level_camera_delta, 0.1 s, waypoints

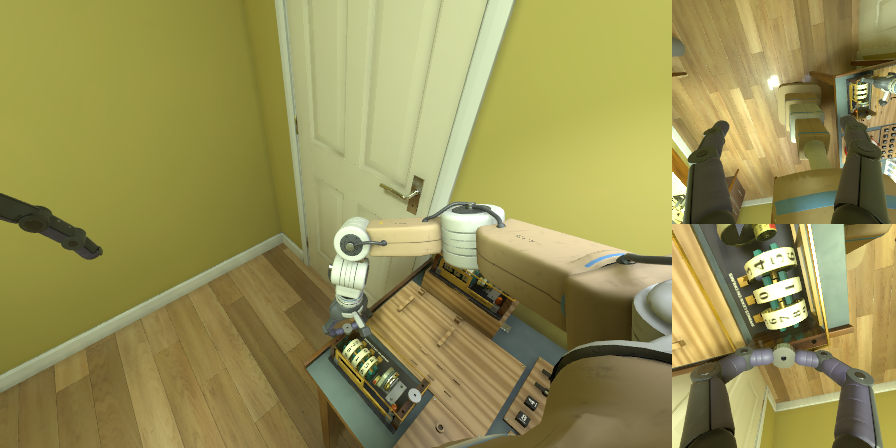R 30 658 354, 0 100 0, -92 0 -38, 19, tips 0 -18 129, 0 18 129. L -331 208 168, 0 100 0, 87 0 50, 126, tips 0 75 146, 0 -74 147. Base. Head -30 40. Camera 739, 0 65 76, 100 0 0

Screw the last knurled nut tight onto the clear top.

R500500500500507500485t500517489i500474483 L499500500500500500500 B500500500 E505498
